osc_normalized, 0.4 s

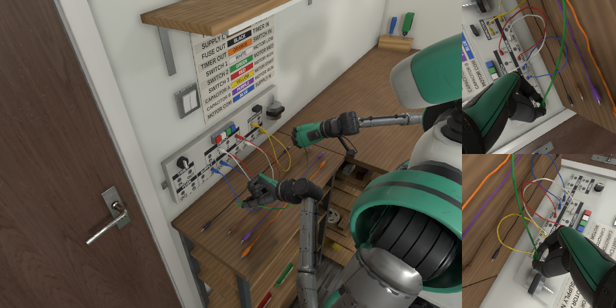R 494 -208 150, 73 -48 -49, 44 87 -21, 0, tips 13 36 124, 16 58 126, 7 45 63, -10 43 56, -22 42 51. L 459 135 128, 60 64 -48, -65 74 16, 1, tips 12 -33 126, 16 -54 126, 7 -45 64, -10 -42 57, -22 -41 52. Base. Camera 26 596 831, 56 -54 -63, -74 -66 -9

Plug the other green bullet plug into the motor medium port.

[0.276, 0.299, 0.172, -0.088, 0.084, 0.442, 1.00, 0.000, 0.000, 0.000, 0.000, 0.000, 0.000, 0.000, 0.000, 0.000, 0.000, 0.000, 0.000, 0.000, 0.000, 0.000, 0.224, -0.073, 0.143, 0.072, 0.092, -0.380, 1.00, 0.003, -0.006, -0.003, 0.002, 0.007, 0.000, 0.000, 0.000, 0.000, 0.000, -0.004, -0.008, -0.001, -0.006, -0.004, 0.000, 0.000, 0.000]
